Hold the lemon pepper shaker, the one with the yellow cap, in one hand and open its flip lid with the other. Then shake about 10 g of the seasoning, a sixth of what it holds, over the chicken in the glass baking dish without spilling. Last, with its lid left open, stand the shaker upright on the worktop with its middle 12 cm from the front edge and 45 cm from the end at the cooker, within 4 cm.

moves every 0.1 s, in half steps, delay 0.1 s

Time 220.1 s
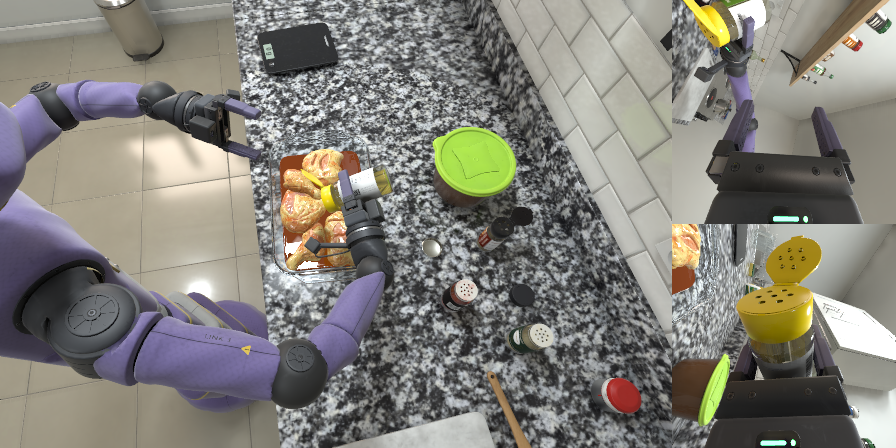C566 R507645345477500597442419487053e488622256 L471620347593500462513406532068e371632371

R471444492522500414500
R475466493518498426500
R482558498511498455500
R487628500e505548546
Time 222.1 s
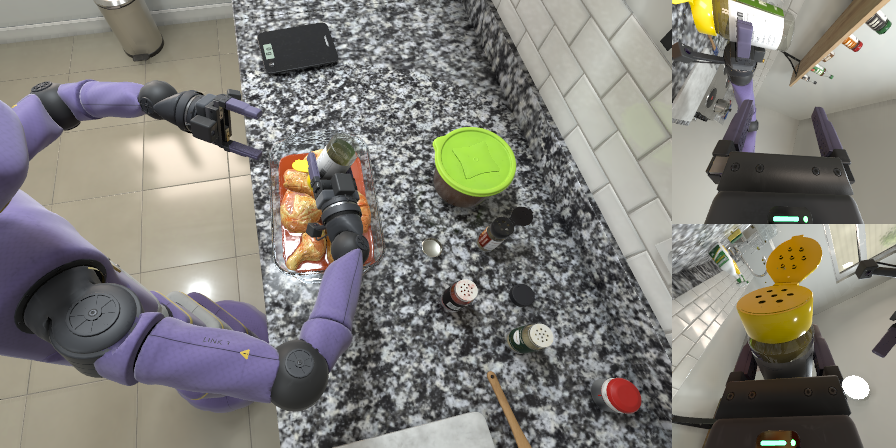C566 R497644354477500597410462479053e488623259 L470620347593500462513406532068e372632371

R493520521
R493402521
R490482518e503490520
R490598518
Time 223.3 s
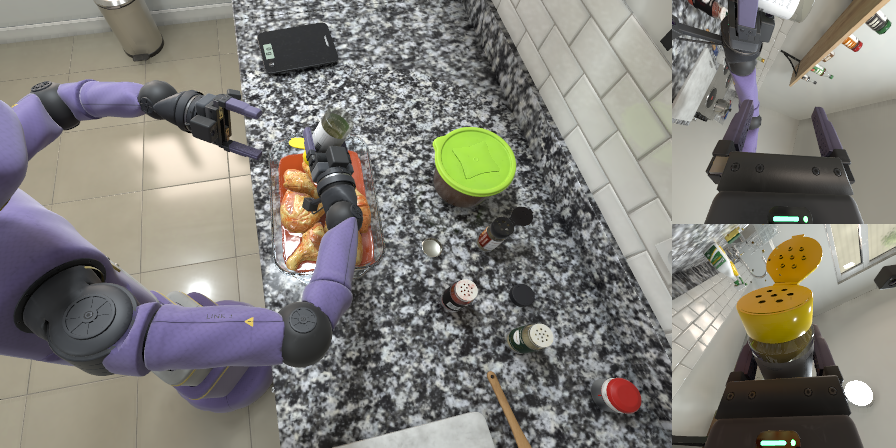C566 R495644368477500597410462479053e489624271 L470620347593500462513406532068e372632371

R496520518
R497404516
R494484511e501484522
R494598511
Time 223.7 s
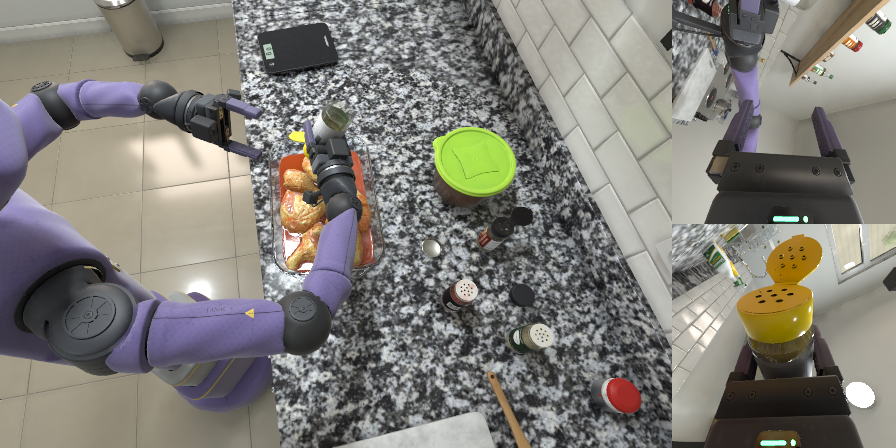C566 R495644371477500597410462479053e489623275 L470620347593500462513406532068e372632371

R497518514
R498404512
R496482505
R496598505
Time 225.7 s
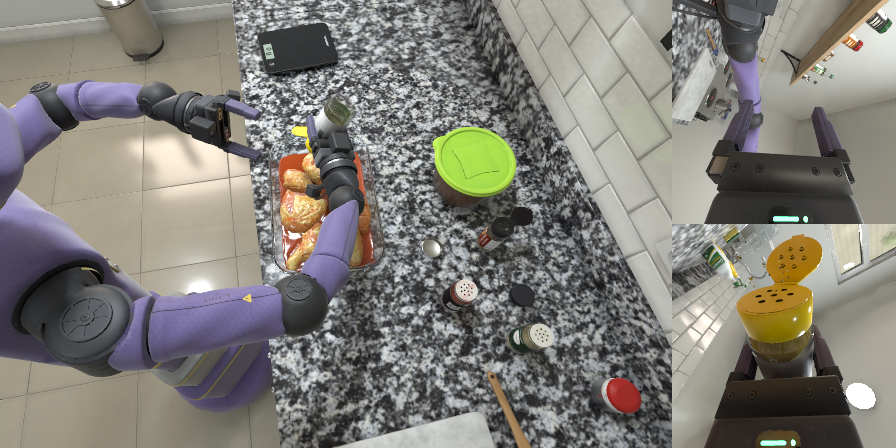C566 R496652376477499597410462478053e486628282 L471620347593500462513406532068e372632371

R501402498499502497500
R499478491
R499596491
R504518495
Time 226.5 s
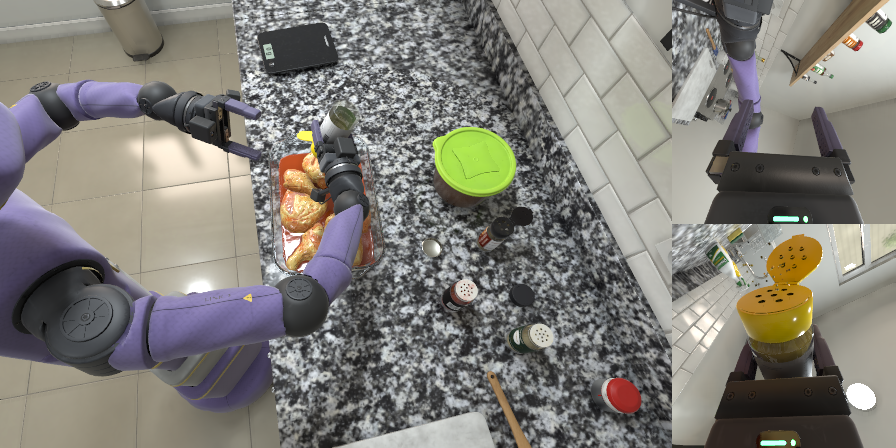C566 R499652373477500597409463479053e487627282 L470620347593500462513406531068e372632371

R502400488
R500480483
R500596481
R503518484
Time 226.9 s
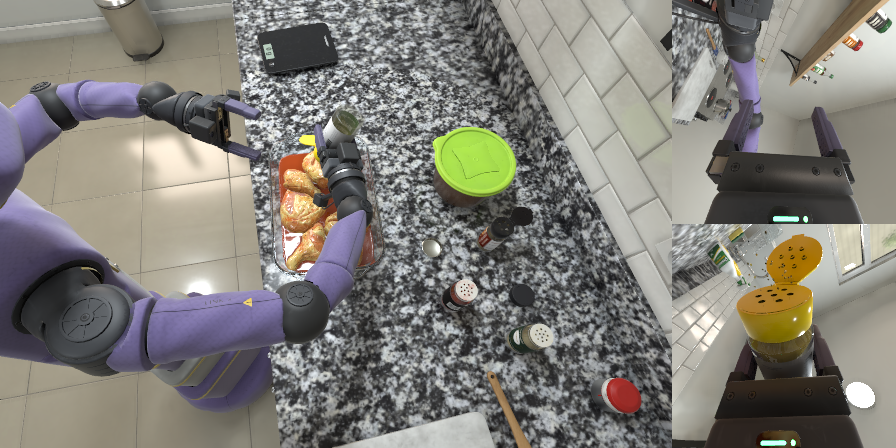C566 R500652370477500597409463479053e487627279 L470620347593500462513406531068e372632371

R502400484
R499478478
R500594477
R503516480
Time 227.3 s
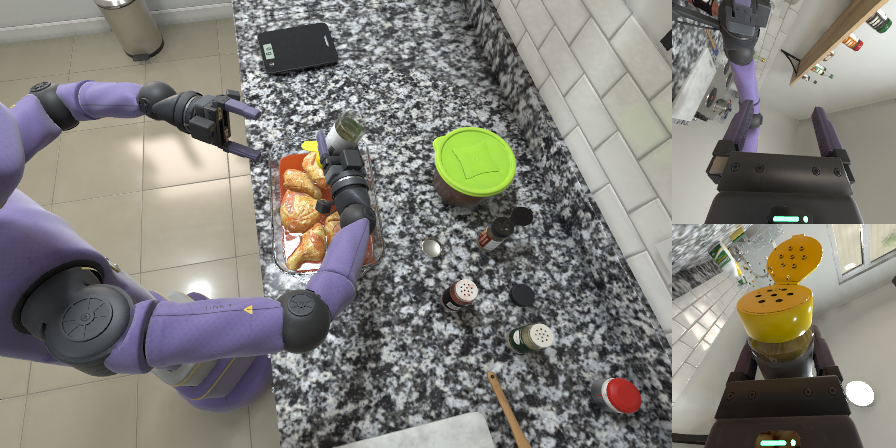C566 R502652366477499597409463479053e488627276 L470620347593500462513406531068e372632371

R500400481
R498478476
R498594474
R501516479
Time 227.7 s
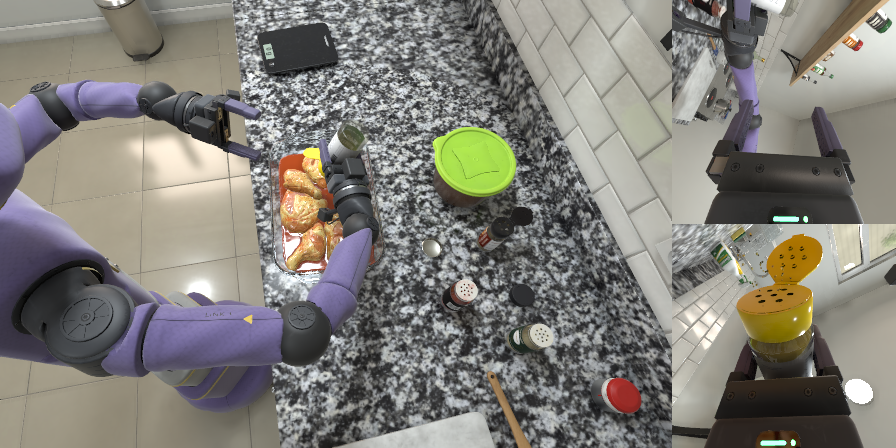C566 R503652362477499597409463479053e488626272 L470620347593500462513406531068e372632371

R500400481
R498478476
R497592473
R499514478
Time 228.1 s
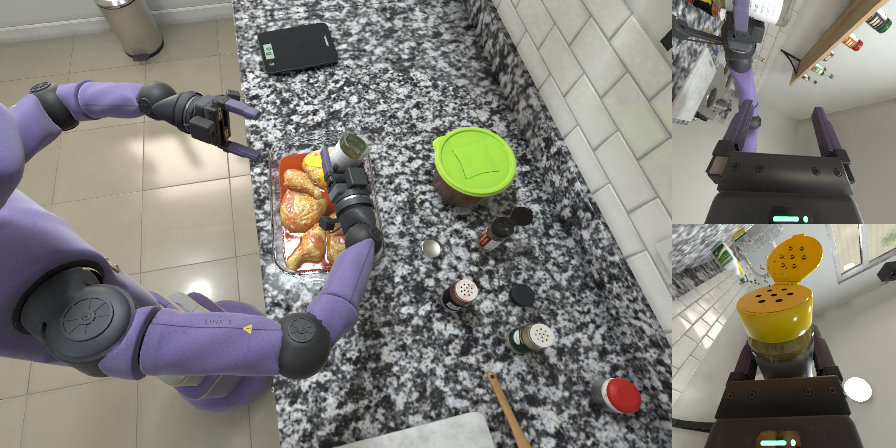C566 R504652357477499597409463479053e489626268 L470620347593500462513406532068e372632371

R500398481
R495478477e502480488
R495594477
R498516482
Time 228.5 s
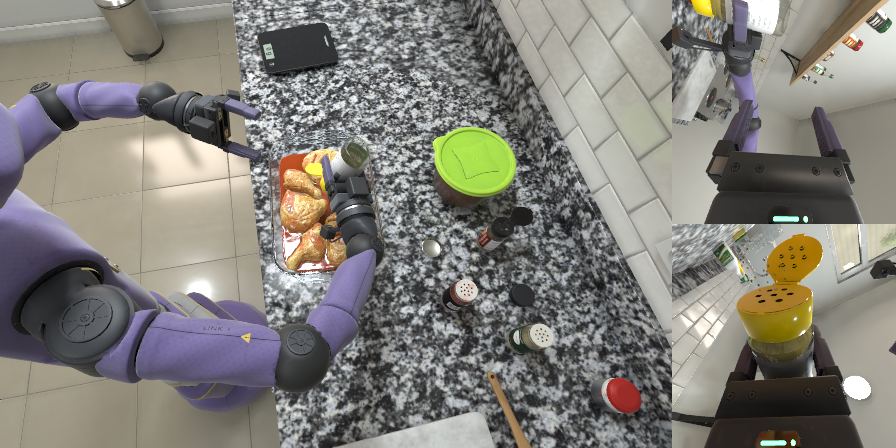C566 R504652352477499597409463479053e489624265 L470620347593500462513406531068e372632371

R498400482
R495478479
R492594480
R496514486
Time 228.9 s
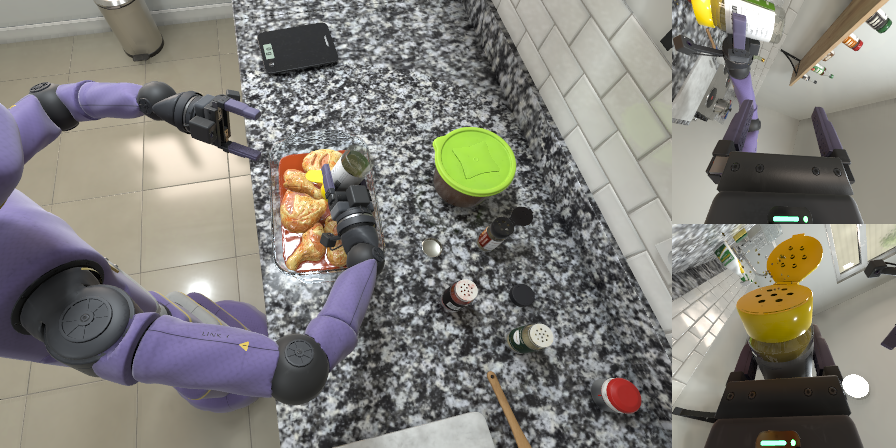C566 R504652349477499597409463479053e488624262 L470620347593500462513406531068e372632371

R496398486
R491478482
R491592484
R494514492
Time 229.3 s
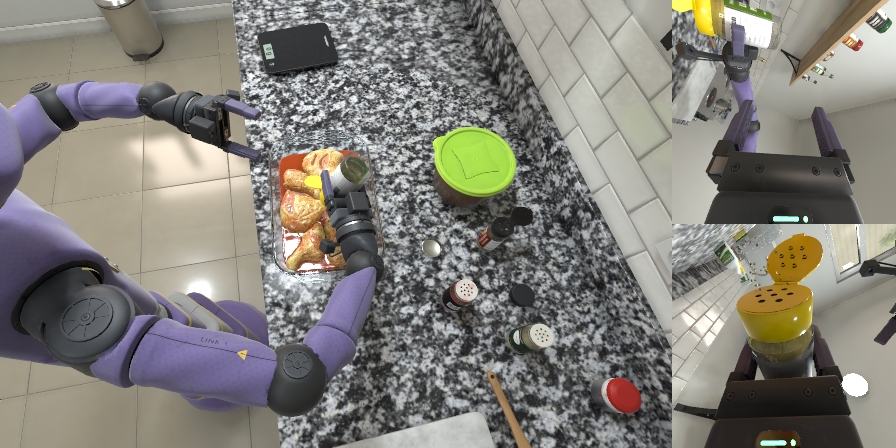C566 R504652345477499597409463479053e488623259 L470620347593500462513406531068e372632371

R494400494
R491480488
R491594490e505536540
R493516495e502502511
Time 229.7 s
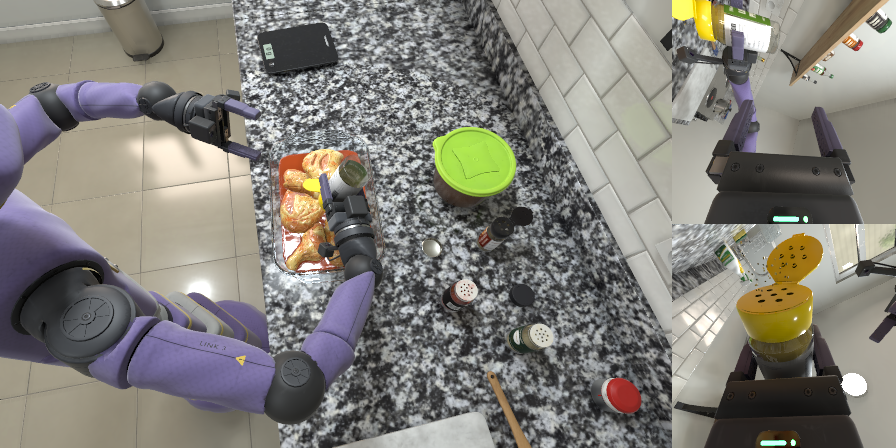C566 R503652344477499597410463479053e488623257 L470620347593500462513406531068e372632371

R496388499496500505500
R501412498489500537500
R509498499486500571500
R520544505482500587500
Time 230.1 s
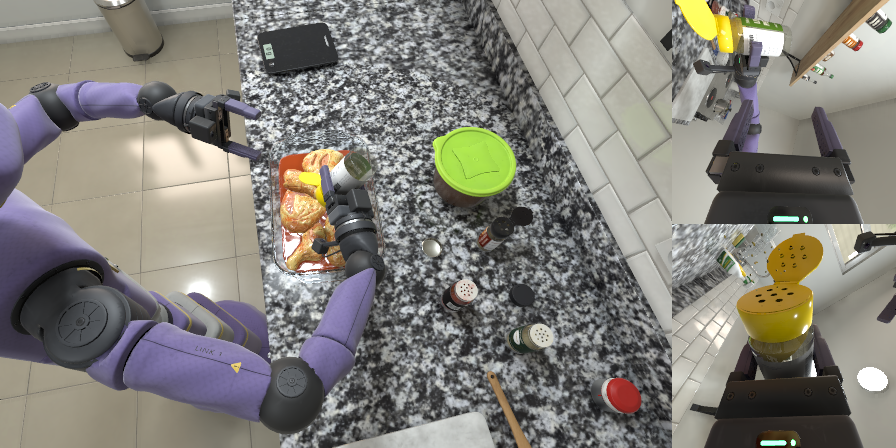C566 R504640344478500597424438482053e488617254 L470620347593500462513406532068e372632371

R523556508478500592500
R520554505477502596500
R515546499478502598500
R508534488480502599500
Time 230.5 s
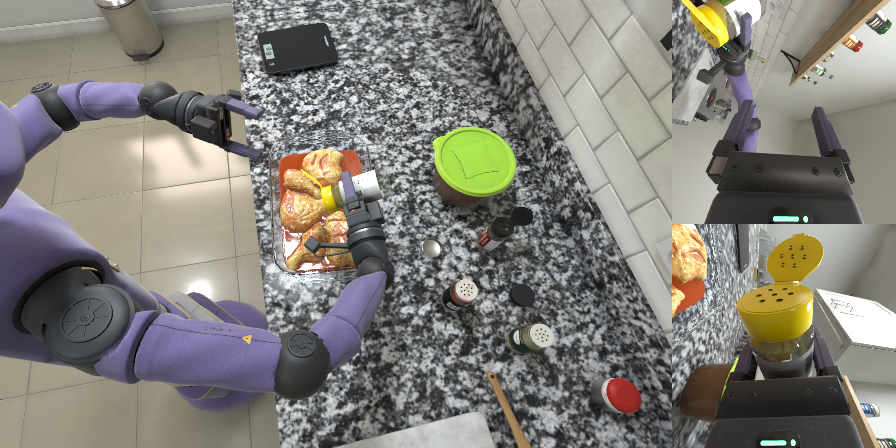C566 R510652345478499598487401497053e489622262 L471620348593500462513406532068e372632371

R503524480483504598500
R497512473483506598500
R493504470485506598500
R492502468485508598500
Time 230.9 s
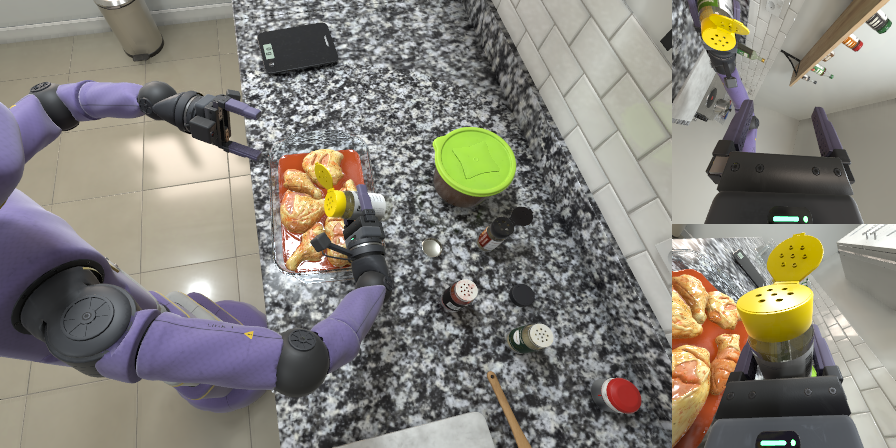C566 R510656340483497599560420508053e488622260 L471620347593500462513406532068e372632371

R492504468485506598500
R494504468485506590500
R495502473487506580500
R493500478491504562500
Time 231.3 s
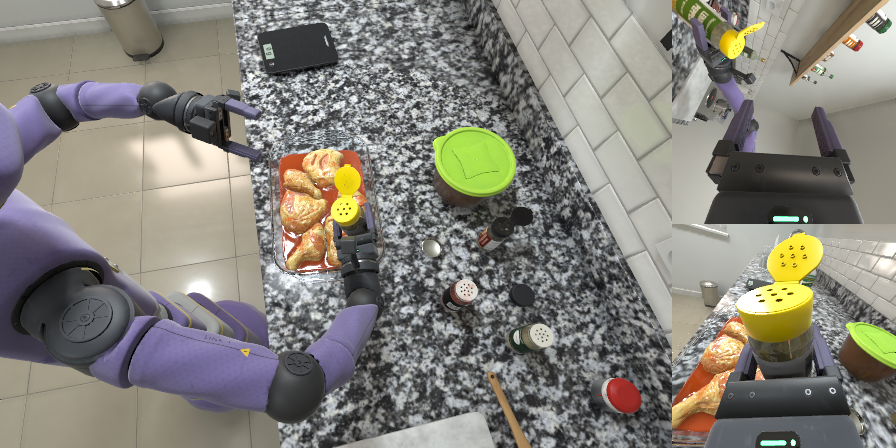C566 R510657333490499600597479509053e487620253 L471620347593500462513406532068e372632371

R493500485493502544500
R496498492497502522500
hold
R496498501500500500500
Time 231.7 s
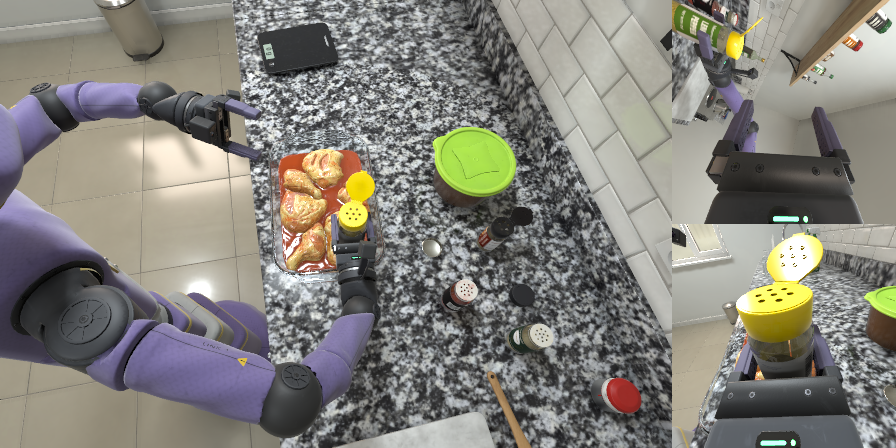C566 R509658331492500600600500508053e487620251 L471620347593500462513406532068e372632371

hold
hold
hold
R496496499
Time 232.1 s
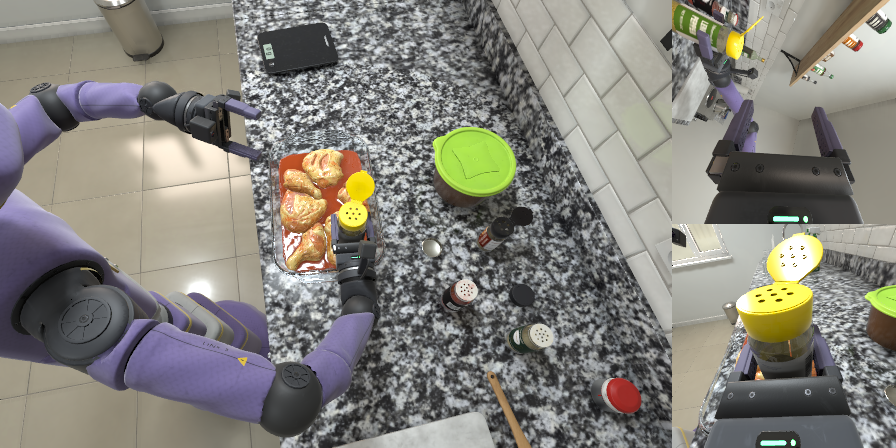C566 R509658331492500600600500508053e487620251 L471620347593500462513406532068e372632371

hold
R494496498
hold
hold
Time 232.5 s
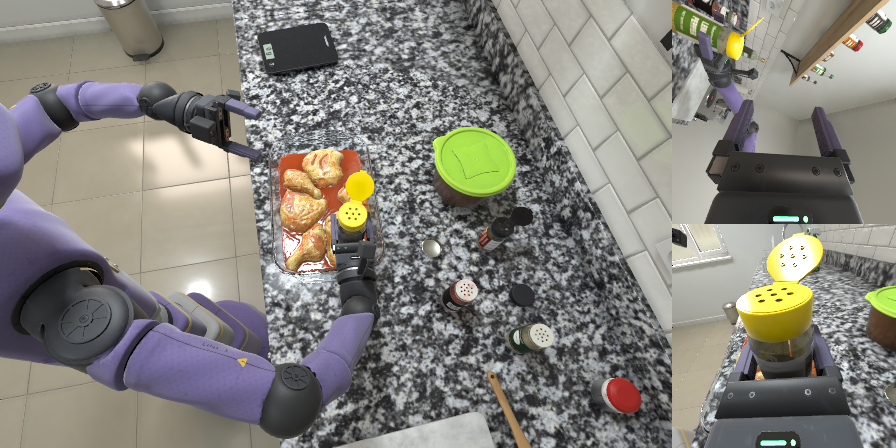C566 R509658331492500600600500508053e486620251 L471620347593500462513406532068e372632371

hold
hold
hold
hold
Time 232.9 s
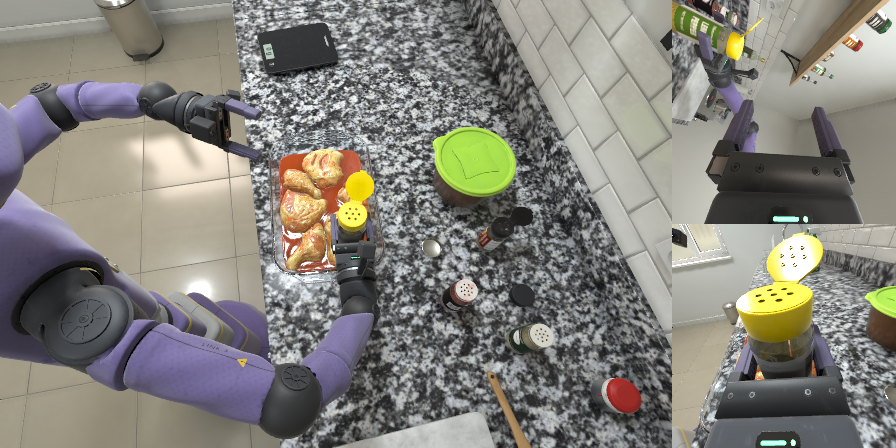C566 R509658331492500600600500508053e486620251 L471620347593500462513406532068e372632371

hold
hold
hold
hold
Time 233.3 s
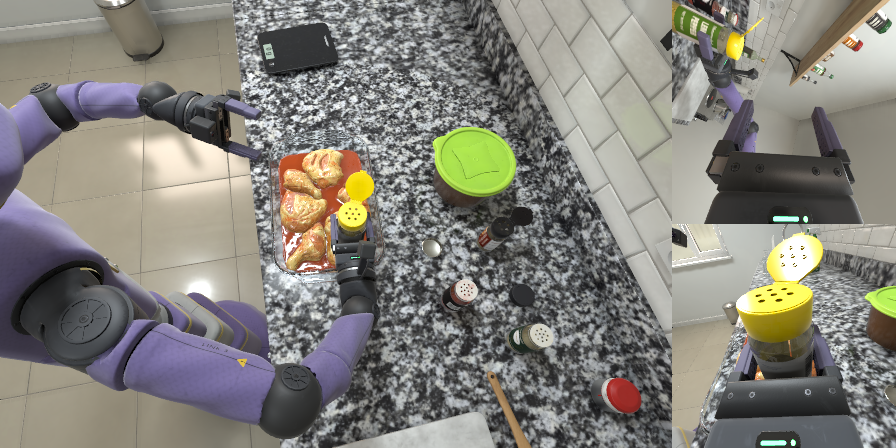C566 R509658331492500600600500508053e486620251 L471620347593500462513406532068e372632371

hold
hold
hold
hold
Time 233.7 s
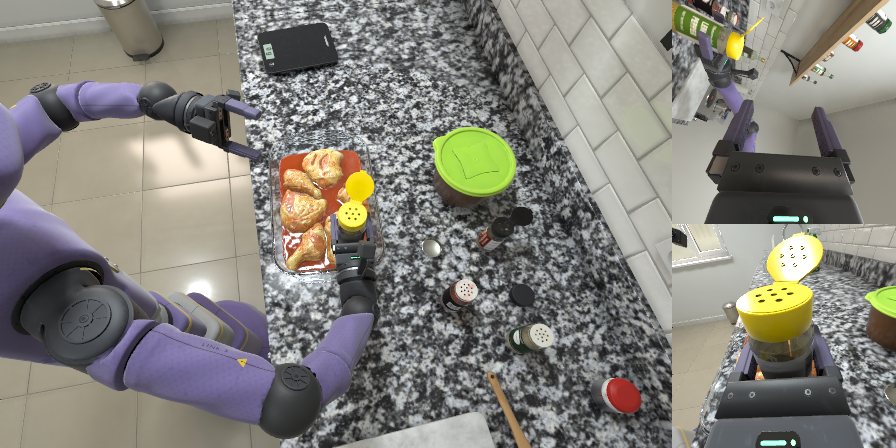C566 R509658331492500600600500508053e486620251 L471620347593500462513406532068e372632371

hold
hold
hold
hold
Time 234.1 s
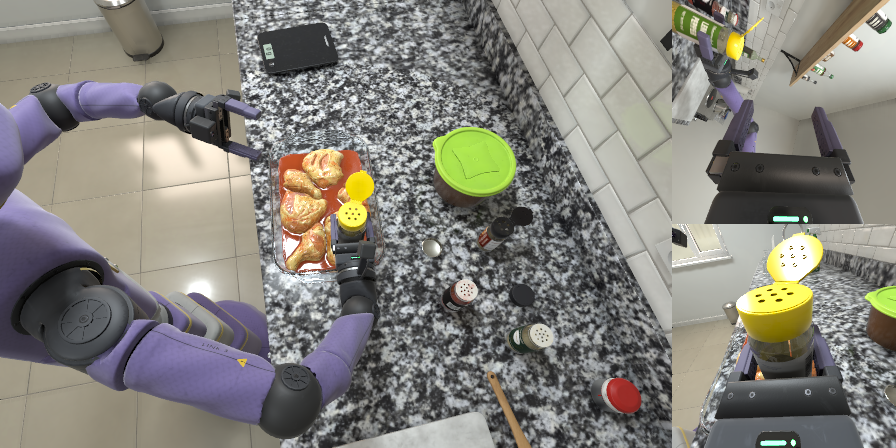C566 R509658331492500600600500508053e486620251 L471620347593500462513406532068e372632371

hold
hold
hold
hold
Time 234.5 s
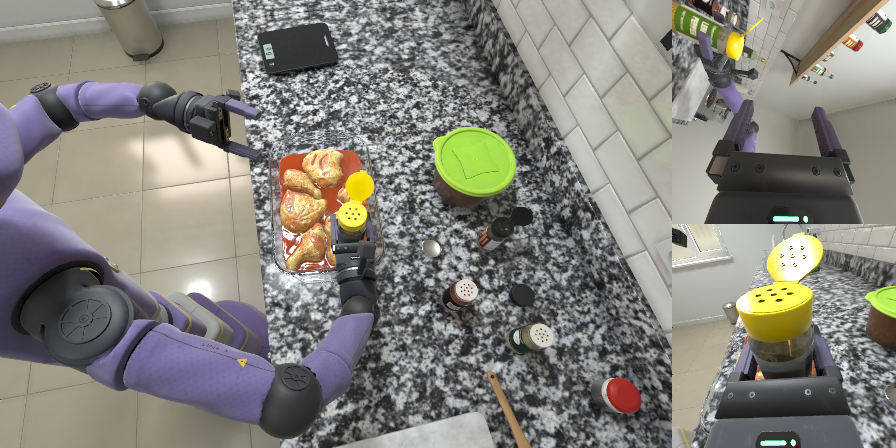C566 R509658331492500600600500508053e486620251 L471620347593500462513406532068e372632371

hold
hold
hold
hold
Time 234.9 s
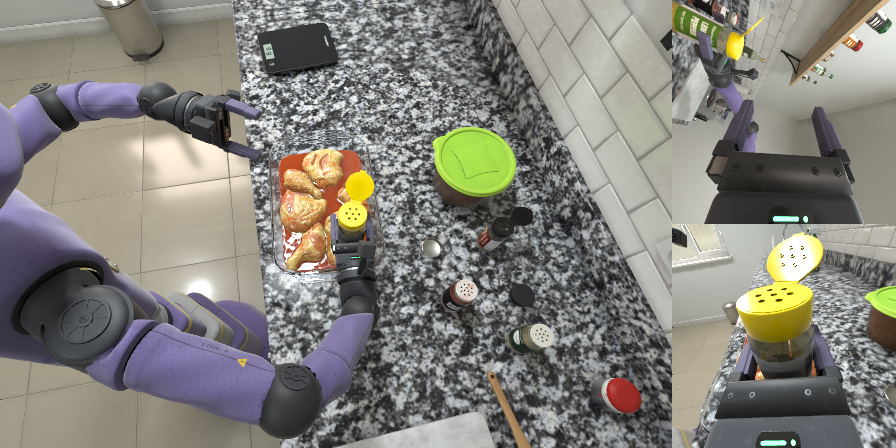C566 R509658331492500600600500508053e486620251 L471620347593500462513406532068e372632371

hold
hold
hold
hold
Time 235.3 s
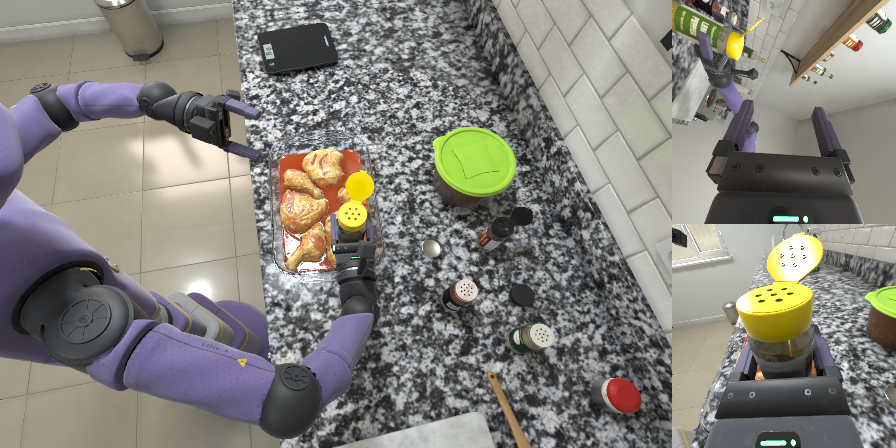C566 R509658331492500600600500508053e486620251 L471620347593500462513406532068e372632371

hold
hold
R498494506503498478500
R499492515508498452500
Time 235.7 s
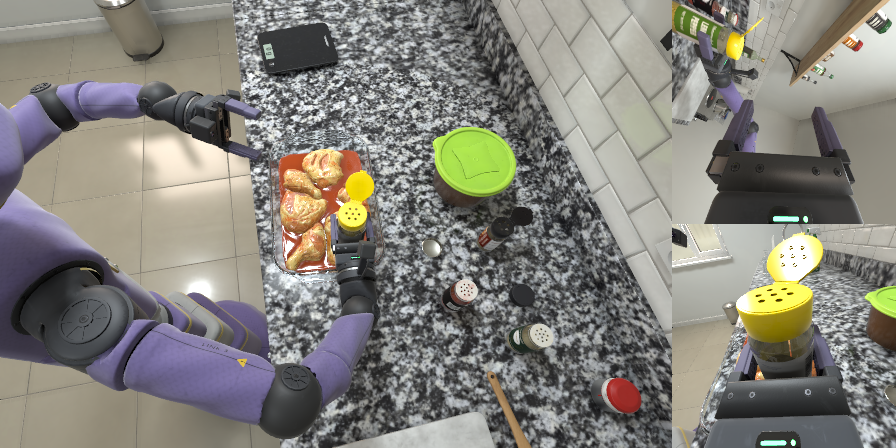C566 R509657331491500600599492509053e487620251 L471620347593500462513406532068e372632371

R499492521511496432500
R498490523511496419500
R500488525513496409500
R500488525514496405500
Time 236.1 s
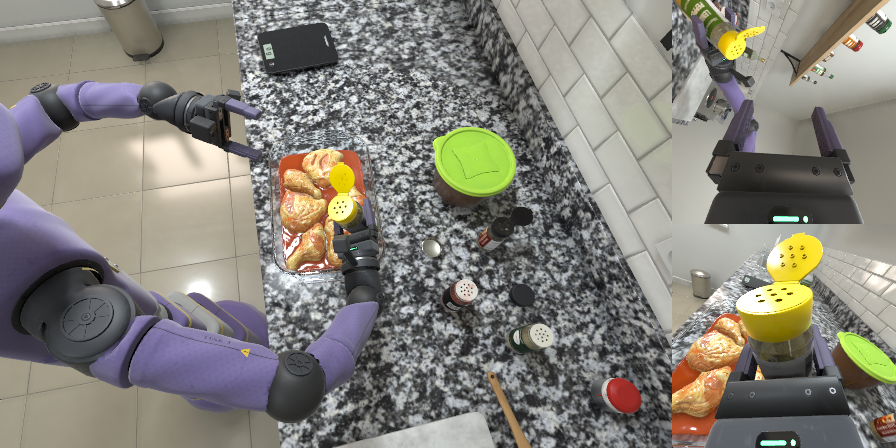C566 R510656337487497599577436508053e488621256 L471620348593500462513406532068e372632371

R499488527515496403500
R499488527515496402500
R496484524515496403500
R493478521515496403500
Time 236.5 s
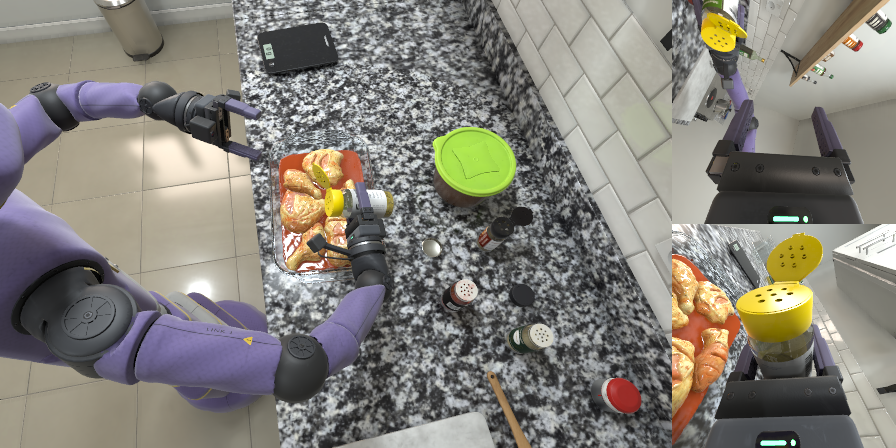C566 R511653343481498598512401500053e488623261 L471620348593500462513406532068e372632371

R487468512515498403500
R480458503517500402500
R473448497518500405500
R470444494519498409500
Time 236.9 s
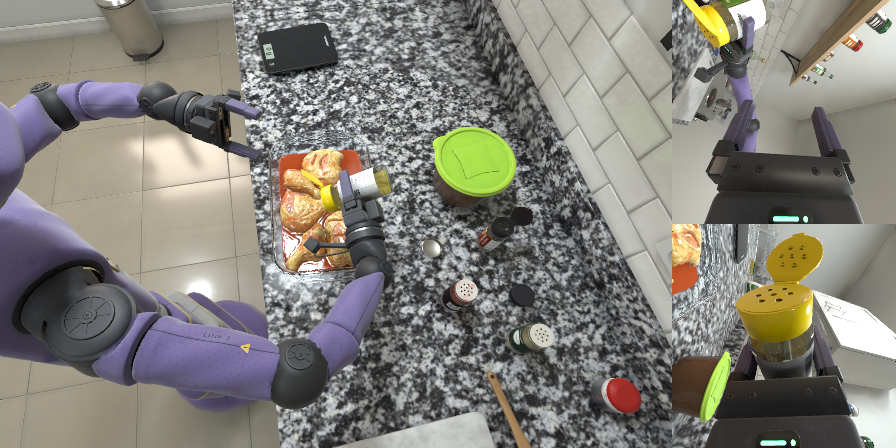C566 R507645345480500598442420488053e488620256 L471620347593500462513406532068e372632371

R470446494519498416500
R472466495516500425500
R474558502510500455500
R476628508e509546554
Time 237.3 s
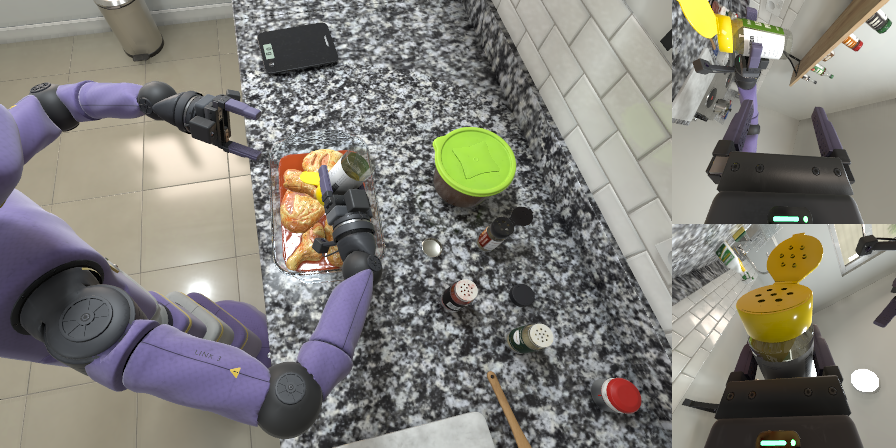C566 R502644344479500598410462481053e487620253 L470620347593500462513406532068e372632371

R479522512
R482398510
R483478507
R488594509
